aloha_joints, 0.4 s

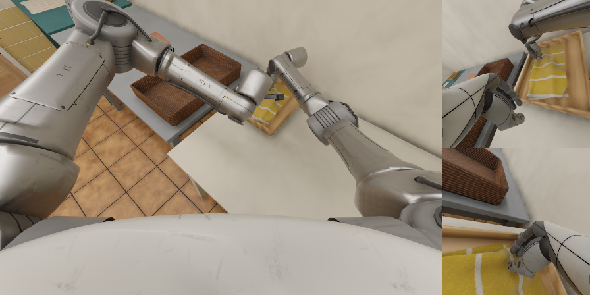R joints 53 24 -30 50 39 -57 8, 849 -264 25, -4 -2 -100, 97 22 -4, 15, tips 16 35 134, 25 66 135, 6 67 135, -11 67 131. L joints 91 22 -100 110 47 -80 120, 582 -99 125, 0 0 -100, -100 -5 0, 16, tips 16 -35 134, 25 -66 135, 6 -67 136, -11 -67 131. Torso joints 738. Base. Head 0 60. Camera 122 -1 620, 49 0 -87, 0 -100 0
[1.580, 0.384, -1.745, 1.913, 0.819, -1.400, 2.102, 0.15, 0.016, -0.035, 0.134, 0.025, -0.066, 0.135, 0.006, -0.067, 0.136, -0.011, -0.067, 0.131, 0.932, 0.417, -0.531, 0.866, 0.683, -0.990, 0.133, 0.15, 0.016, 0.035, 0.134, 0.025, 0.066, 0.135, 0.006, 0.067, 0.135, -0.011, 0.067, 0.131, 0.738, 0.000, 0.000, 0.000, 0.001, 1.052]

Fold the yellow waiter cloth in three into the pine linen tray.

[1.581, 0.384, -1.745, 1.915, 0.819, -1.401, 2.104, 0.16, 0.016, -0.035, 0.135, 0.025, -0.067, 0.136, 0.006, -0.067, 0.136, -0.011, -0.067, 0.131, 0.936, 0.423, -0.530, 0.886, 0.673, -1.022, 0.151, 0.19, 0.016, 0.035, 0.134, 0.025, 0.070, 0.136, 0.006, 0.070, 0.137, -0.011, 0.067, 0.131, 0.738, 0.000, 0.000, 0.000, 0.000, 1.052]
